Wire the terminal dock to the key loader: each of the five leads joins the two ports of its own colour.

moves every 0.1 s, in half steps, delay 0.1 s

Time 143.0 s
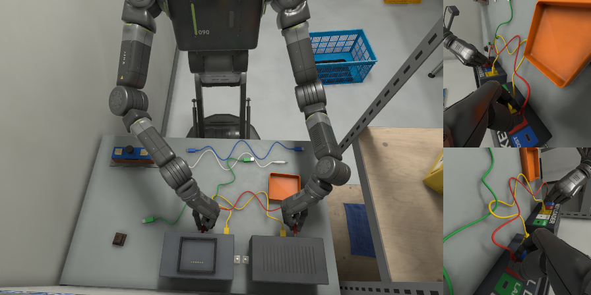C563 R481709288481575437598521496000t518538624i519557626m506545563r490543556l478542551e422666380 L554709288509570429598480492000t511463625i516444626m506456566r490458558l479460553e574679393

Rt501521492i499479490
hold
hold
R500498496i503481492
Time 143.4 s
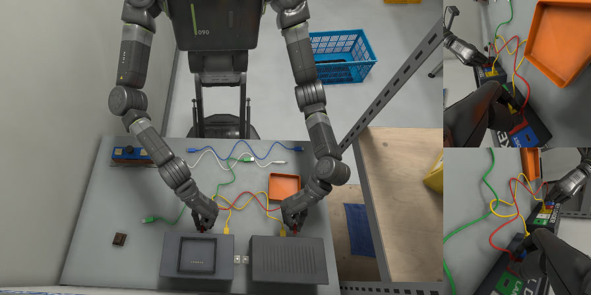C563 R481709289481575437598521496000t516537624i516557625m506545563r490543556l478542551e421666380 L554709288509570429598480492000t511463625i516444626m506456566r490458558l479460553e574679393

R499498494t504527488i505475488
R499498492t504529487i505474487
R497496490
R497496486i505473487
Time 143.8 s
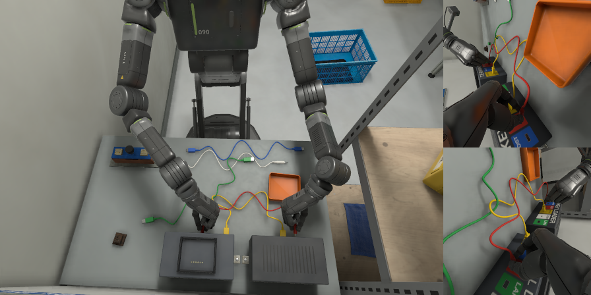C563 R481709288481575437598521496000t518538624i516557625m506545563r490543556l478542551e422665380 L554709288509570429598480492000t511463625i516444626m506456566r490458558l479460553e574679393

R494498484
R494498481
R492498479t500529486
R491498475
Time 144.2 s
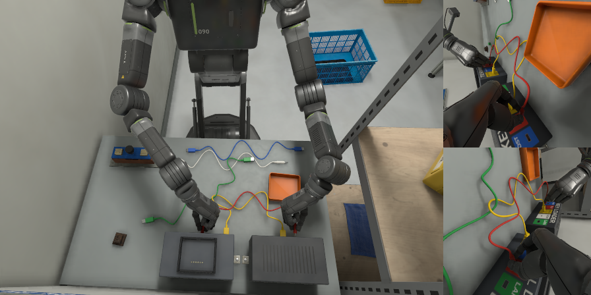C563 R481709288481576437598521496000t520537625i517556625m506545563r490543556l478542551e424665379 L554709289509570429598480492000t511463625i516444626m506456566r490458558l479460553e574678393

R491498473
R491498473
hold
hold
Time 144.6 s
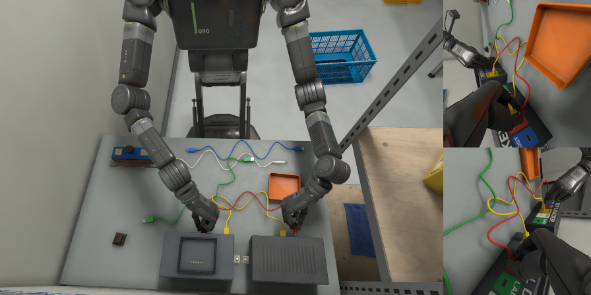C563 R481709286481576437598521496000t524539624i517556625m506545563r490543556l478542551e424664378 L554709289509570429598479492000t511463625i516444626m506456566r490458558l479460553e574678393

R492502483
R495502492
R498502504
R498502504e488502503
